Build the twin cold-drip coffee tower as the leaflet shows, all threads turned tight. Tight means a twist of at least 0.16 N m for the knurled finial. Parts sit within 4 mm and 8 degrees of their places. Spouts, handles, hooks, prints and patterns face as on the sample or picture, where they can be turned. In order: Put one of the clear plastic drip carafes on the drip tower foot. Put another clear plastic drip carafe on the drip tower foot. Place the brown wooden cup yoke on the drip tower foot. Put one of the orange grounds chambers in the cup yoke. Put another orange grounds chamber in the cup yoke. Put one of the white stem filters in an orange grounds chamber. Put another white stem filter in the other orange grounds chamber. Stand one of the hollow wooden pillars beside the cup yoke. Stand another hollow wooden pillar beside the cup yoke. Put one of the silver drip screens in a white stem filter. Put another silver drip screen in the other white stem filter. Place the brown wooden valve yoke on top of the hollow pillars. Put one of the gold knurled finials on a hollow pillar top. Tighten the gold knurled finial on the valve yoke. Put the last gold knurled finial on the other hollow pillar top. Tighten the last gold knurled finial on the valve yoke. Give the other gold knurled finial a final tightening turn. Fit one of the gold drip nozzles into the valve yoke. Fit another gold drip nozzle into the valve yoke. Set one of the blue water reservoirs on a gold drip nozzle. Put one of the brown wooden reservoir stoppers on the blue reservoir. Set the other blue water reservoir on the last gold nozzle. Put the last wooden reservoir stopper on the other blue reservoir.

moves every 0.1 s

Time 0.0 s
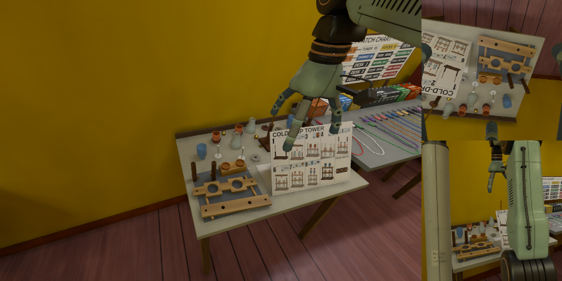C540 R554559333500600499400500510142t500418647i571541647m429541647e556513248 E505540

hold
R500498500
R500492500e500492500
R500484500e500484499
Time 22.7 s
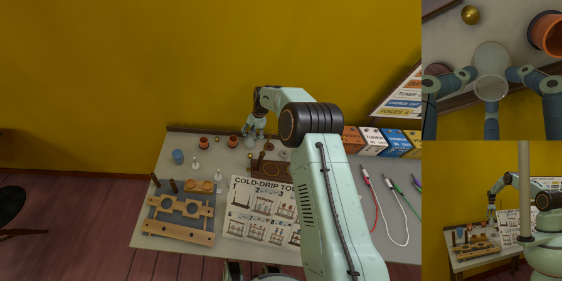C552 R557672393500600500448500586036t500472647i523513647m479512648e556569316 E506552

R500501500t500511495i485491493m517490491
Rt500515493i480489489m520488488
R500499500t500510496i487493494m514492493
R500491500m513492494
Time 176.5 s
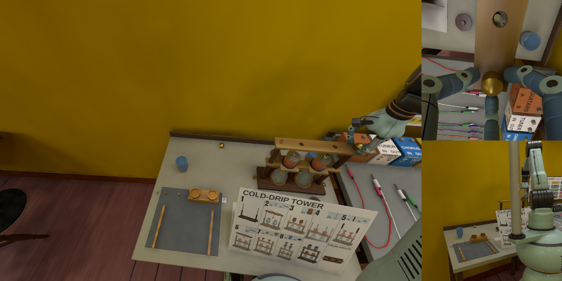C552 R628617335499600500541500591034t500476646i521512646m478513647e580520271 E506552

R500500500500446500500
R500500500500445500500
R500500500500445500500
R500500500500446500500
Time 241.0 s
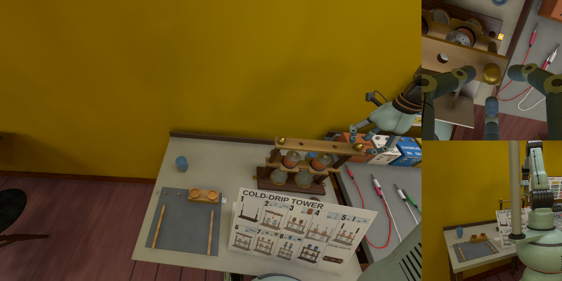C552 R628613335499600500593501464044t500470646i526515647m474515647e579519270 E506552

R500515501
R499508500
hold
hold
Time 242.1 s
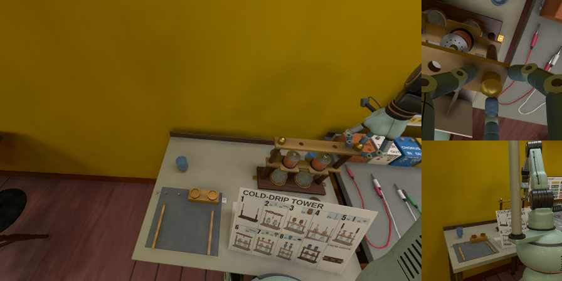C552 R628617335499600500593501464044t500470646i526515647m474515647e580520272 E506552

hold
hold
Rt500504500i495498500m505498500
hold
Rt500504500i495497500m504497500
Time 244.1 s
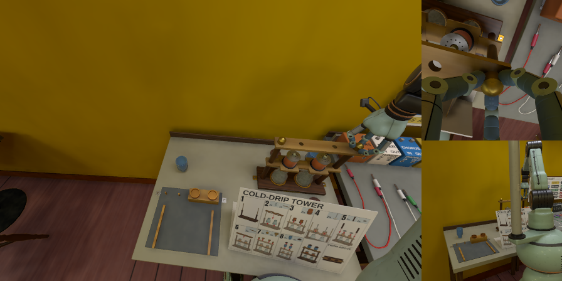C552 R628617335499600500593500464018t500483645i515509646m486508646e580520272 E506552

R500499500500506500500
R500499500500516500500
R501499501500523500500
R501499501500525500500
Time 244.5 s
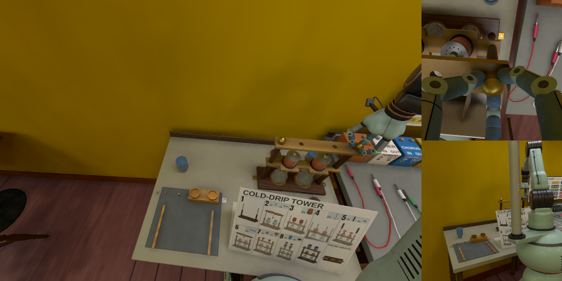C552 R628617335500600500581500442018t500483645i517505646m488511646e580520272 E506552

R501499501500520500500i461483467m533477470
R500499500500510500500
R500499500i461487469m532474470
Rt500525485i462489472m529475473
Rt500520489i467493479m524477480
Rt500523487i464491475m527475476
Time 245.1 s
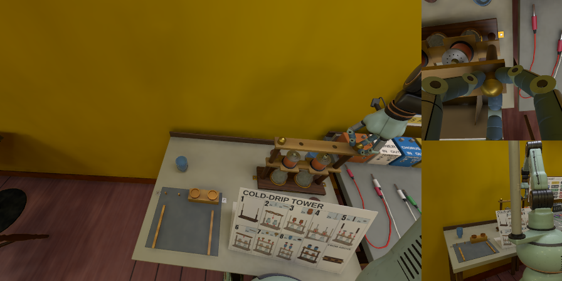C552 R628617335500600500573500432018t500483645i516504646m488512646e580520272 E506552

Rt500526484i461489471m529473472
R500498499t500527482i459489468m531472469
hold
Ri459490468m530471469
Rt501527483
hold
R500498499500502500500t501527483i458491468m530470469
R500498499500510500500
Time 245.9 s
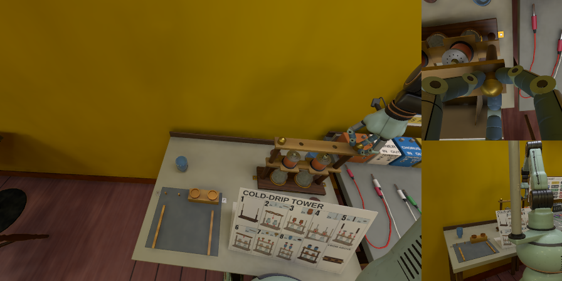C552 R628617335500600500573500431018t500483645i516504646m488512646e580520271 E506552

R500498499500517500500
R500498499500513500500t501527483i458493468m529469469
hold
Rt501527483i457495469m528466469
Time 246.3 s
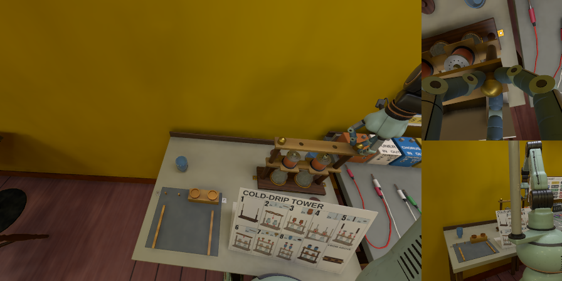C552 R628617335499600499561500421017t500483645i516503645m488513646e580520271 E506552

hold
Rt501521488i464494476m525472476
Rt500507497i488497495m509491495
Rt500499500i501501500m499500500
Rt500497500i502502500m497501500
Rt500496500i503504500m495502500
Rt500482500i515513500m482507500
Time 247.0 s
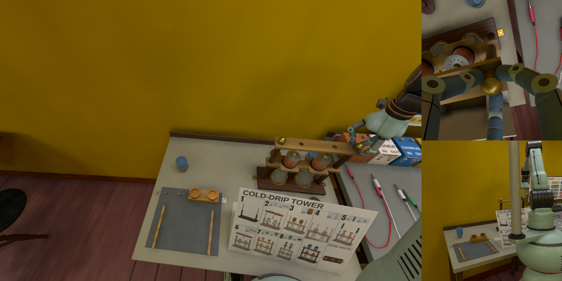C552 R628617335500600500561500420024t500480645i520503646m486514646e580520271 E506552

Rt500475500i522518499m478508500
Rt500482501i517516500m482506501
Rt500493501i507509500m490502500
hold
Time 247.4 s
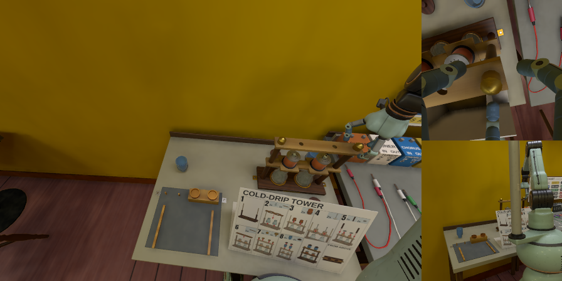C552 R628617335500600500560500420067t500458646i537521646m466521647e580520271 E506552

hold
Ri499499500m499500500
R500499500
R500491500
R499481500
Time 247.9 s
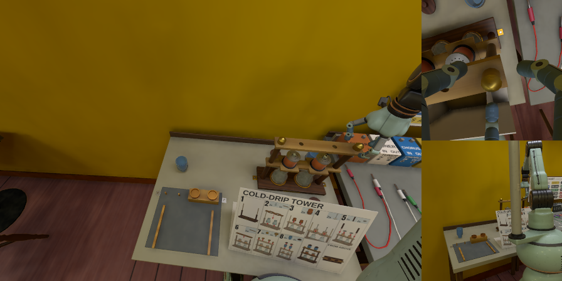C552 R628614335500600500560500420066t500459647i536520646m465521646e580519271 E506552

R492475499
R483475498500498500500
R470481497500496500500
R459487496500495500500
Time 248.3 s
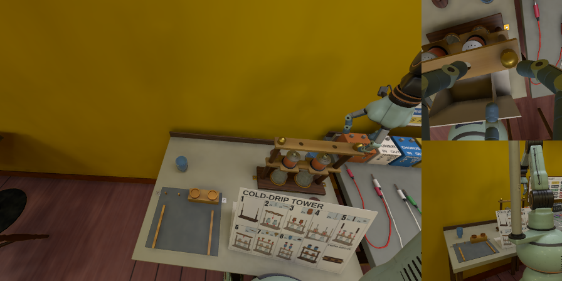C552 R618604334500600500563500423066t500459647i536520646m465521646e574515266 E506552

R452491496500494501500
R449494495500494501500
R448497495500493501500
R448499495500493500500
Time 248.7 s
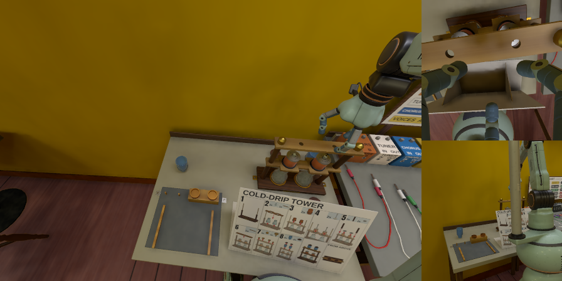C552 R596602332500600500571500430066t500459647i536520646m465521646e564510258 E506552

R448501494500493500500
R448503494500492501500
R448506494499492501500
R449508494499492501500
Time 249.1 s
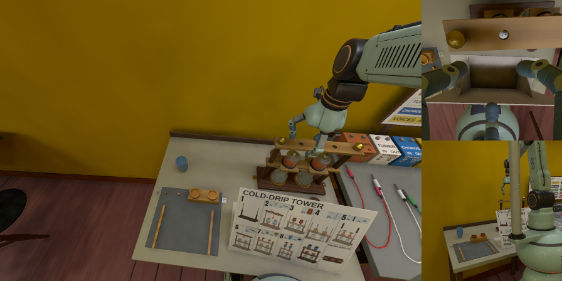C552 R573604330501600499579499438066t500459647i536520646m465521646e559508251 E506552

R449511494500492501500
R450514493500492501500
R452516494500492501500
R451519494500492501500
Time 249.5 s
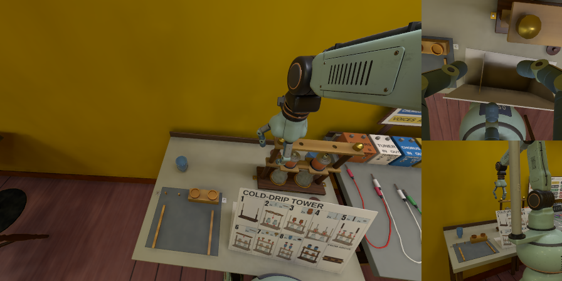C552 R551610327501600499586499449066t500459647i536520646m465521646e556507250 E506552

R452522494500492501500
R455524495500492501500
R456526497500492501500
R457529497500492501500
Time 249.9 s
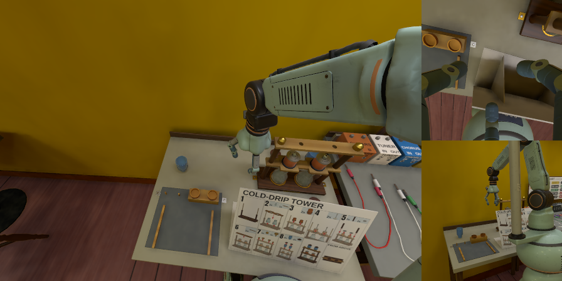C552 R531621325501600499592499460066t500459647i536520646m465521646e552509255 E506552

R459531496500492501500
R460533496500491501500
R461535497500491501500
R462537497500492501500
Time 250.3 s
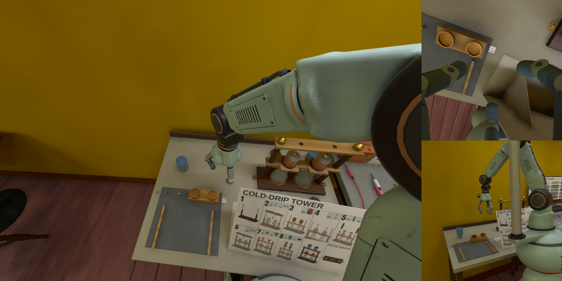C552 R513636323501600499596499472066t500459647i536520646m465521646e544514266 E506552

R464537496500493501500
R465539495501493501500
R467539495501494501500
R468540496500494501500
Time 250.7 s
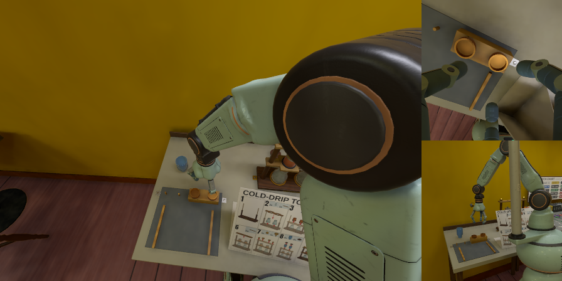C552 R498654321501600499598499482066t500459647i536520646m465521646e532522276 E506552

R470539496500495501500
R473535496500496501500
R479527496500496501500
R486518498
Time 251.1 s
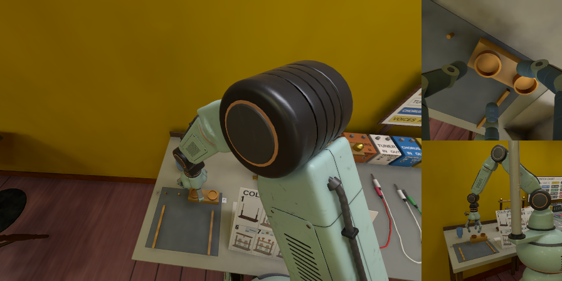C552 R487667319500600499599499488066t500459647i536520646m465521646e521532284 E506552

R494508499501499500500
R499502500
hold
R500500500
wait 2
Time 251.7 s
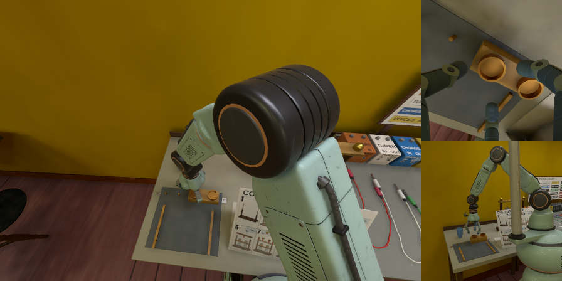C552 R486669319501600500599499489066t500459647i536520646m465521646e519533285 E506552

hold
R500501500
hold
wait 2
R500506500t500505500i496498500m504497500
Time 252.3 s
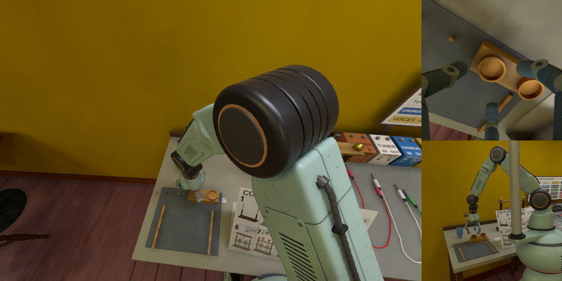C552 R486669319501600500599499489066t500459647i536520646m465521646e519534285 E506552

R500513500
R500517501t500505500i496498500
R500518501t500506500i496498500m504498500
R500515500t500506500i496498500m504498500
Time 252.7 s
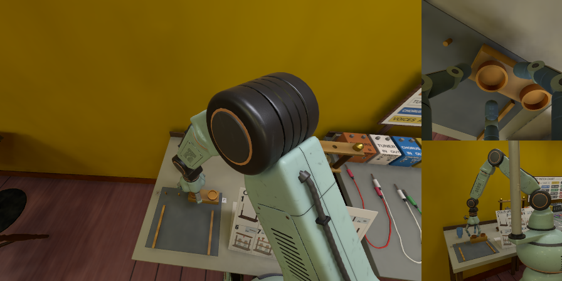C552 R486676319501600500599499489056t500465647i532518646m469518647e517538288 E506552

R500510500t500506500i496498500m504498500
R500506500t500506500i496498500m504498500
R500502500t500506500i496498500m504498500
Rt500506500i496498500m504498500
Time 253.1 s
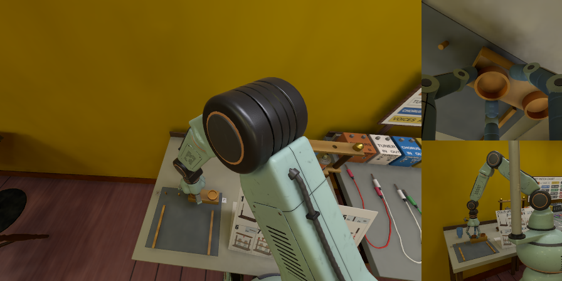C552 R486679319501600500599499489044t500473647i528516646m473516647e516540289 E506552

Rt500506500i496498500m499500500
Rt500500499m499500500
Rt500500499i496498500
Rt500511496i490494496m512493496
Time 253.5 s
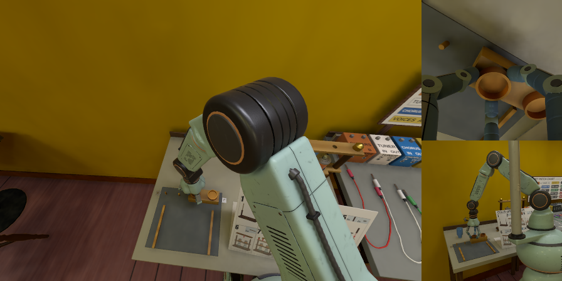C552 R486679319501600500599499489042t500474647i525515646m473515647e516540289 E506552

Rt500518493i482489491m521488491
R500499500t500517494i485491493m519489492
R501492500t500518493i482489491m520488491
R501483500t500520491i479488489m523486488
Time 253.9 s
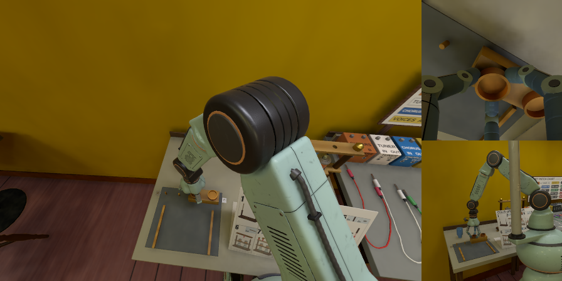C552 R486678319501600500599499489036t500476646i522513646m475514646e517539289 E506552

R500478499t500523489i476486486m526484486
R501476499t500524488i474485485m528483484
R504475500
R508473502i474484484m529482483
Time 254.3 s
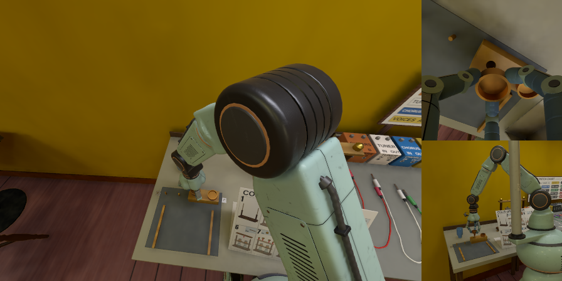C552 R487667319501600500599499489036t500477646i522513645m475515646e520532284 E506552

R517469503500498500500t500526486i471482481m532480480
R526466504500497500500
R533464504499497500500i471483482
R537464505499496500500
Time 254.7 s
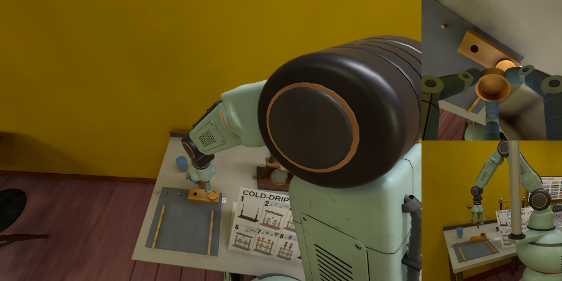C552 R498652321500600500600500492035t500477646i522513645m476515646e531522277 E506552

R538464505500495500500
R539464505500495499500
R539464505500495499500
R539465505500495499500
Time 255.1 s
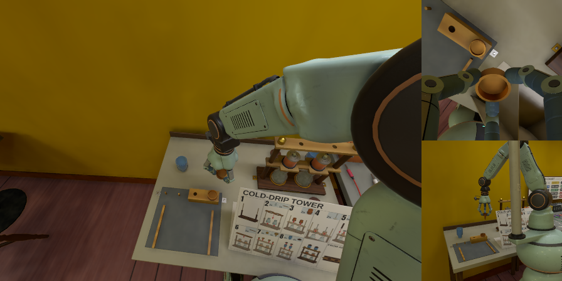C552 R514636323499600500600501500035t500477646i522513645m476515646e544514266 E506552

R540466505500495499500
R541467505500495499500
R541468505500495499500
R542468505499495499500
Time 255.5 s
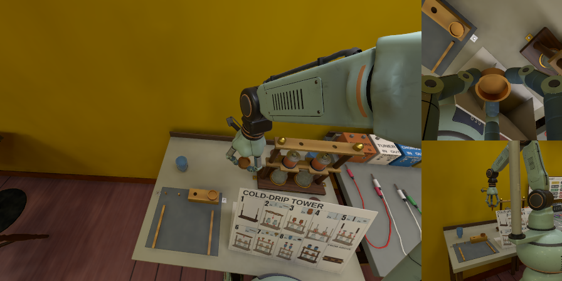C552 R532622325499600500600501508035t500477646i522513645m476515646e552509256 E506552

R543469505499495499500
R544471507500495499500
R544473508500495499500
R546475510500494499500
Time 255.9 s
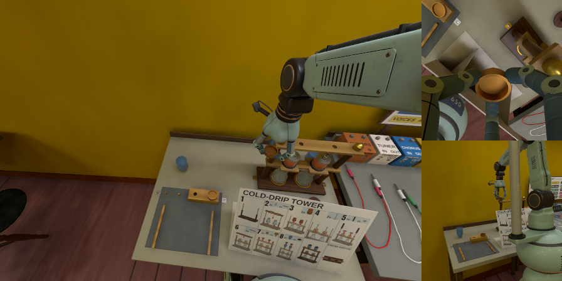C552 R552608327499600500599501516035t500477646i522513645m476515646e556507249 E506552

R547481514500494499500
R547486517500494499500
R544493521500495500500
R540498522500496499500
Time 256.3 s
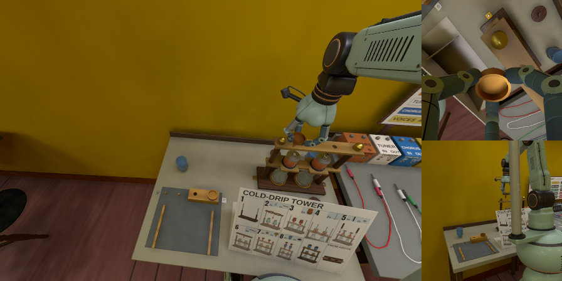C552 R572602334499600500597501525035t500477646i522513645m476515646e559509254 E506552

R531501519500497499500
R519502513
R509501506m531479480
hold
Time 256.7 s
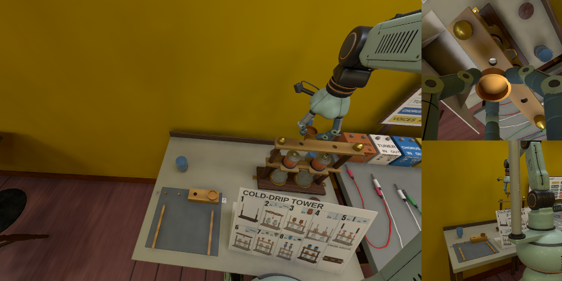C552 R582602340499600500596501527035t500477646i522513645m476515646e561511261 E506552

hold
hold
R499506500
R498512500499500499500
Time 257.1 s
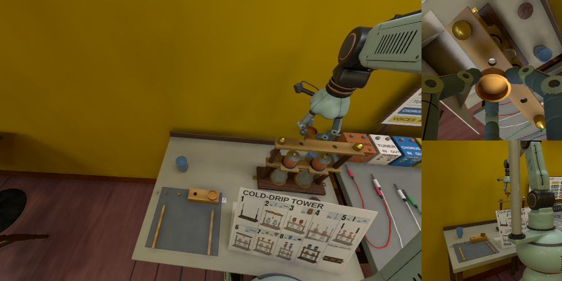C552 R582603340499600500596501527035t500477646i521513645m475515646e562511261 E506552

R499512500
R500509500
R500507500
R500507500
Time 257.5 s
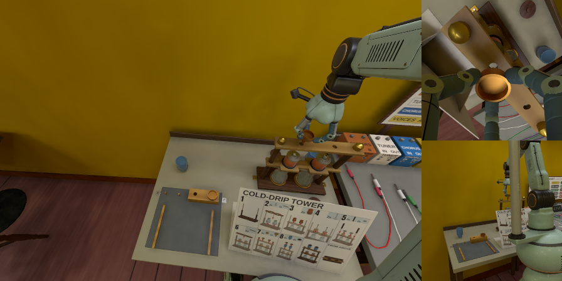C552 R581608340500600499596500527035t500477646i521513645m475515646e562512263 E506552

R500511500
R500514500
R500515500
R500515500
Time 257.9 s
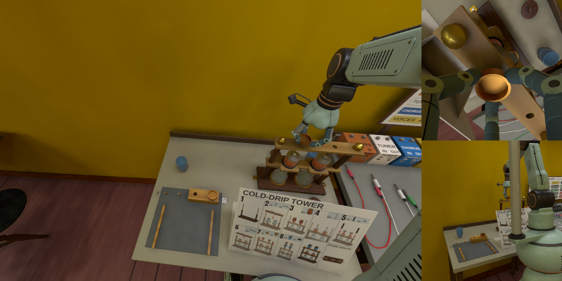C552 R581613340500600499596500527035t500477646i521513645m475515646e562513265 E506552

R500513500
R500509500
R500504500
hold
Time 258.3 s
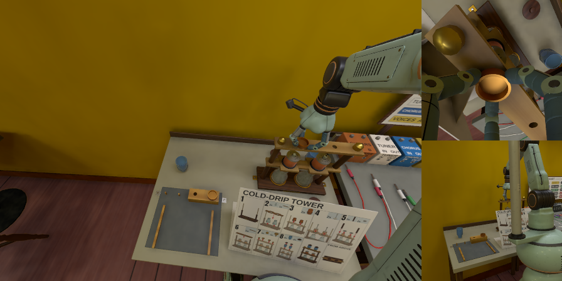C552 R581617340500600499596500527035t500478646i521514645m475515646e563514266 E506552

hold
Rt500514494i485491493m517489492
Rt500501500i499500500m501500500
Rt500498500i502501500m498501500
Rt500496500i503501500m497502500
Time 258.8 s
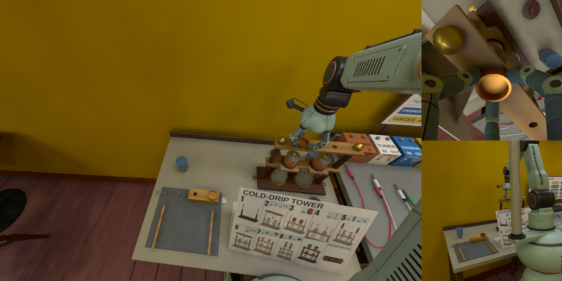C552 R581617340500600499596500527039t500477646i523515646m474516646e563514266 E506552

Rt500486500i509504500m491504500
Rt500480500i515507500m486507500
Rt500478500i511505501m484508500
Rt500483500i506503501m486507500
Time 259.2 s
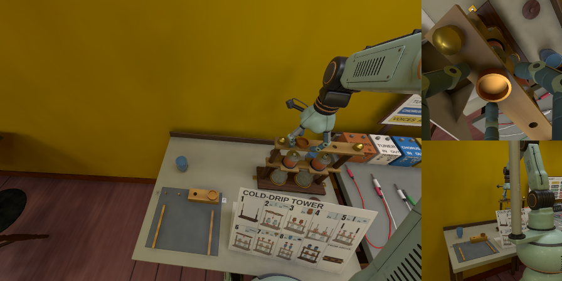C552 R581617340500600499596500527066t500459646i535520646m464521646e563514266 E506552

Rt500489500m490505500
Rt500502500i495497499m505497500
Rt500516498i484490495m521488496
Rt500528494i472484489m534481490
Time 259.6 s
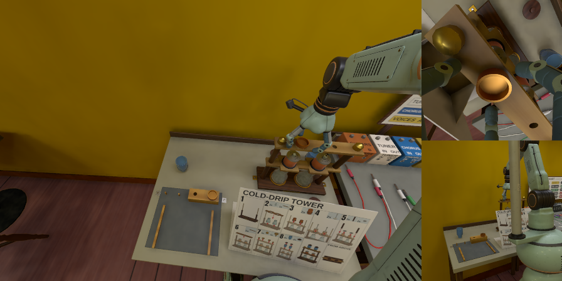C552 R581617340500600499596500527067t500455646i531518646m463521646e563514266 E506552

R500501500t500530492i470483486m535480486
Rt500493502i512508503m495505502
Rt500484505i517512505m487510505
Rt500481505i519514505m485512505
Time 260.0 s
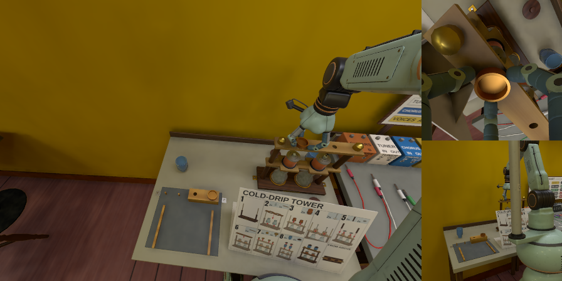C552 R581617340500600499596500527051t500466645i529517645m471516645e563514266 E506552

Rt500490503i509506502
Rt500494501i501500500m492506501
R500497500i497497499
R500487500m495503500
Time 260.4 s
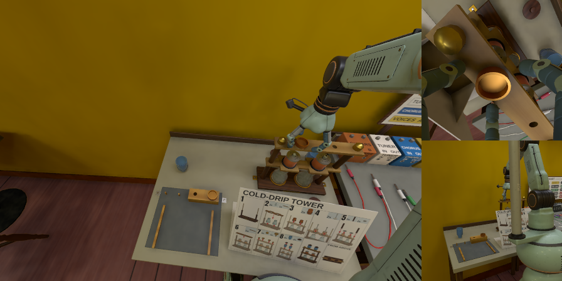C552 R581617340500600499596500527073t500456647i538522647m461524647e562513266 E506552

R492477500500497500500t500501500m501499500
R477474499500492500500t500503500m504497500
R463480497500488500500t500503499i499500500m505496499
R452490495500486501500
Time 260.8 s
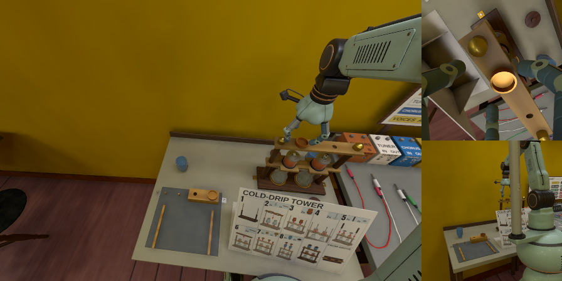C552 R572607340500600499593500538069t500458647i536521647m463522647e559511261 E506552

R449502493500486501500
R451514490500487500500
R454525487500489500500
R459532486500490501500
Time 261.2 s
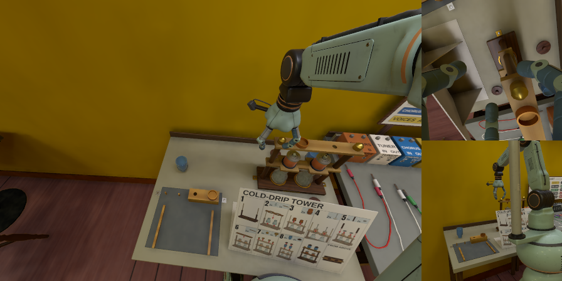C552 R551612336501600500584499555067t500458646i536521647m464521646e555510258 E506552

R462536486499490501500
R464539486500491501500
R466540486500491501500
R466541486500491501500
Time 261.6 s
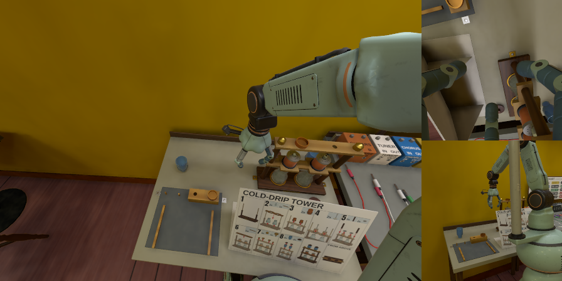C552 R534629329501600499575500566067t500458646i536521647m464521646e550512264 E506552

R467542486500491501500
R468542487500492501500
R469542487500493501500
R469543487500493501500
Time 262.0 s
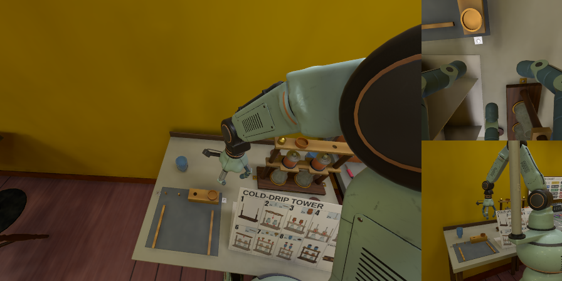C552 R520648323501600499566500575067t500458646i536521647m464521646e542518274 E506552

R470541487501494501500
R471539488501496501500
R475534490500497501500
R483524493
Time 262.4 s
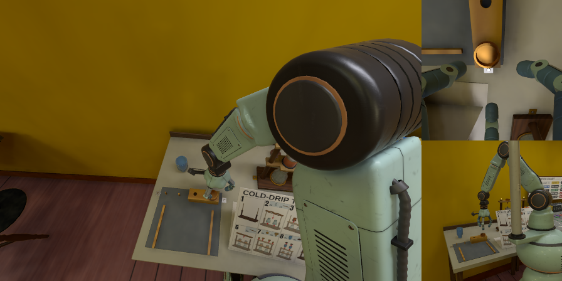C552 R508665318501600499560500580067t500458646i536521647m464521646e532527283 E506552

R490514496500499500500
hold
hold
hold
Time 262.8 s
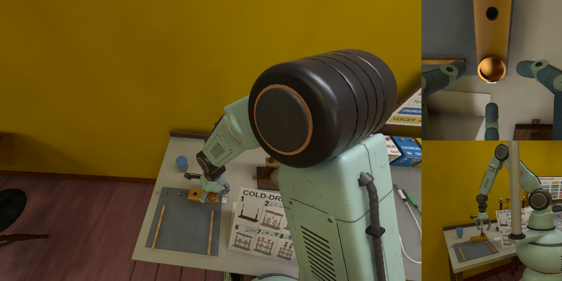C552 R505669317501600499559500580067t500458646i536521647m464521646e529529285 E506552

hold
R500506500t500505500i496497500m504498500
R500513500
R500518500i496497500m504498500
